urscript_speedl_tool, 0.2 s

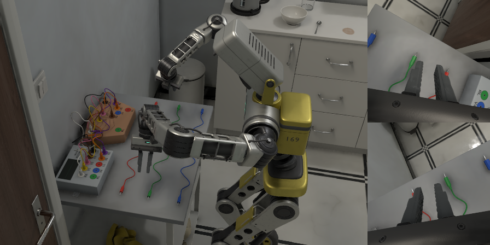R -40 1306 1756, 7 86 51, 90 16 -40, 21. L -132 1312 1262, -12 86 -49, -99 -16 -3, 21. Base. Camera 1436, 1 65 76, 100 -1 0

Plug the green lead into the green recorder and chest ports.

speedl(in_tool([-0.026, 0.089, 0.132, 0.05, 0.54, -0.42]), a=5) # right
rq_move(207) # right
speedl(in_tool([-0.035, -0.071, 0.124, -0.06, 0.55, 0.47]), a=5) # left
rq_move(207) # left
set_base([0.000, 0.000, 0.00])
